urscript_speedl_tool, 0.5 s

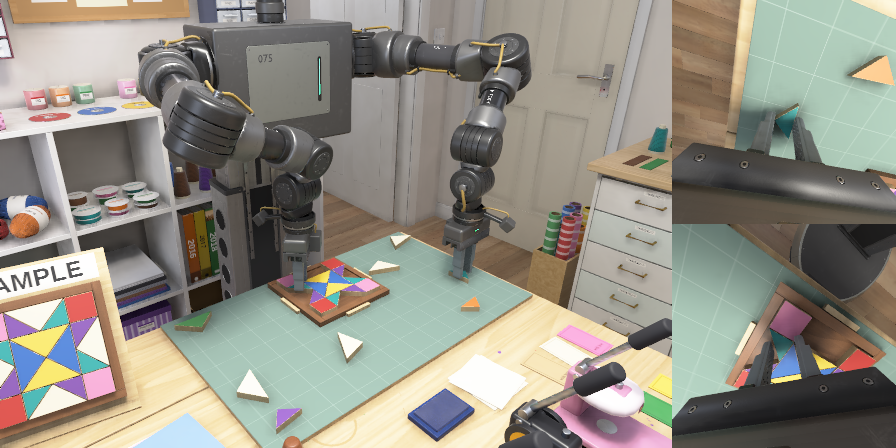R -76 562 928, 0 100 0, 10 0 100, 30. L 283 574 992, 0 100 -1, -73 0 -68, 26. Base. Camera 604, 0 42 91, 100 0 0

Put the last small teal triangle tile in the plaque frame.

speedl(in_tool([0.000, -0.016, -0.025, 0.00, 0.00, -0.03]), a=5) # right
rq_move(169) # right
speedl(in_tool([-0.010, 0.012, -0.050, 0.00, 0.00, 0.03]), a=5) # left
rq_move(209) # left
set_base([0.000, 0.000, 0.000])
